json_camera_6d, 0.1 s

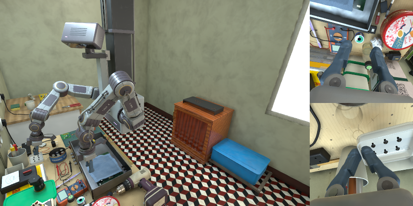R -719 300 952, -20 95 23, 65 31 -70, 1. L -306 298 738, -4 93 38, 62 32 -72, 32. Base. Camera 758, 4 -92 -38
{"right": {"position": [-0.719, 0.300, 0.952], "rotation": [0.736, -0.009, 0.677, 0.646, 0.310, -0.698], "gripper": 0.001}, "left": {"position": [-0.306, 0.298, 0.738], "rotation": [0.785, -0.205, 0.585, 0.618, 0.320, -0.718], "gripper": 0.032}, "base": [0.000, 0.000, 0.000]}

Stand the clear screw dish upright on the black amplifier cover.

{"right": {"position": [-0.689, 0.254, 0.949], "rotation": [0.743, -0.014, 0.669, 0.639, 0.314, -0.702], "gripper": 0.000}, "left": {"position": [-0.306, 0.298, 0.738], "rotation": [0.785, -0.205, 0.585, 0.618, 0.319, -0.718], "gripper": 0.032}, "base": [0.000, 0.000, 0.000]}
